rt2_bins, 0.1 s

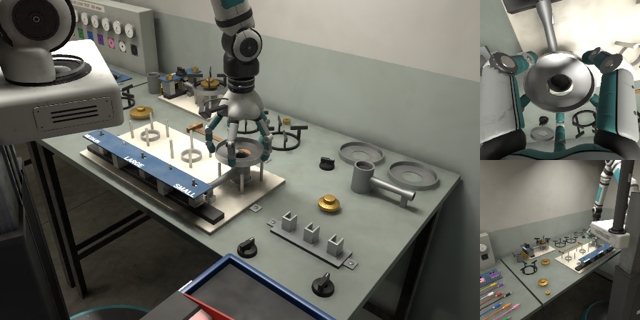R 439 -2 98, 0 0 -100, 66 75 0, 116, tips 0 -67 146, 63 -21 147, 39 53 147, -38 53 147, -63 -20 147. Base. Camera 71 -805 589, 36 78 -51, 91 -41 0

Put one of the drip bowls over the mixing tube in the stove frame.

0 128 128 126 128 128 128 92 128 128 128 128 128 128 128 128 128 128 128 128 128 128 128 128 128 128
